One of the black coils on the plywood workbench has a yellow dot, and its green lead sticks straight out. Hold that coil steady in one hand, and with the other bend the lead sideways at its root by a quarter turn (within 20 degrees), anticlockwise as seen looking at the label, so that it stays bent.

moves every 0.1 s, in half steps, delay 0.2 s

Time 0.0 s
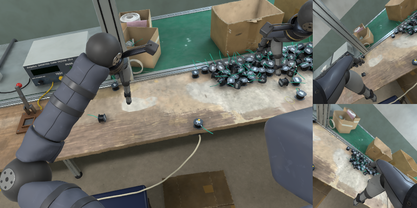C545 R573619405500600500485500599096t515488623i521606624m504606625r487607622l472604602e642608350 L463613382500600500515500401096t515512623i521394624m504394625r487393622l472396602e418605308

hold
Rt507504501i500503499m500501500
Rt537527501i501509496m500509499r500504499
Rt558557487i503525486m500522495r499513495l497504497
Rt551582467i505531479m500539482r497528485l494509493
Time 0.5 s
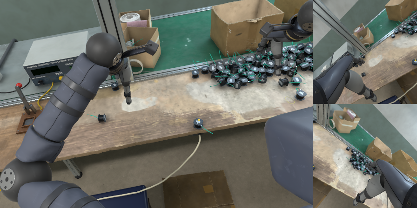C545 R573619405500600500485500599096t516489623i521606624m504606625r487607622l472604602e642608350 L463613382500600500515500401096t515512623i521394624m504394625r487393622l472396602e418605308

Rt512589453i505530475m500536479r495531480l490516486
Rt487563462l491516485
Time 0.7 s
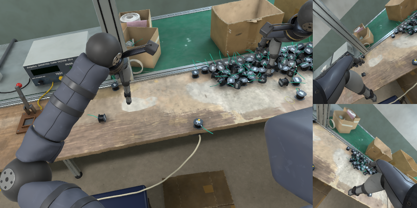C545 R573619405500600500485500599089t550511624i522614621m504616624r487611620l471605602e642608350 L463613382500600500515500401096t515512623i521394624m504394625r487393622l472396602e418605308

Rt479533481i501504496m501508493r498509492l494508492
Rt487510496i501501498m501499501r500503497l497503497
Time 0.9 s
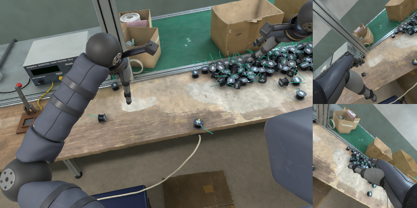C545 R573619405500600500485500599056t580569595i526637605m504644611r485633609l467611598e642608350 L463613382500600500515500401096t515512623i521394624m504394625r487393622l472396602e418605308

Rt493498506i501492507m500468519r501489509l499499500
Rt491489513i502481515m500414514r503445521l502475513
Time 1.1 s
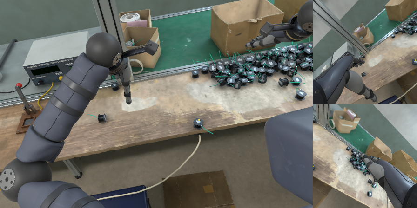C545 R573619405500600500485500599033t563599577i527641600m504651604r483642601l462619591e642607350 L463613382500600500515500401096t515512623i521394624m504394625r487393622l472396602e418605308

Rt484483516i502477516m501394471r506403496l511433505
Rt477482512i502484510m501423444r506411454l516422472
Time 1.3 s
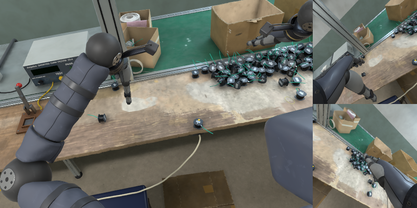C545 R573619405500600500485500599026t558601578i527638603m504644610r483640602l461618591e642607350 L463613382500600500515500401096t515512623i521394624m504394625r487393622l472396602e418605308

Rt483488506i501492503m501471450r503449441l512446453
Rt491496500i501498500l507483461
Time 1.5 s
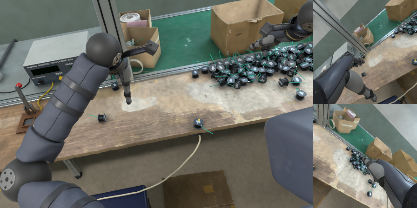C545 R573619405500600500485500599000t551591589i528621617m504568618r487587621l466589606e642608350 L463613382500600500515500401096t515512623i521394624m504394625r487393622l472396602e418605308

Rt497497500i500499500m500500493r501500488l503500484
Rt499497501i500501499m500501495r500501494l502501494
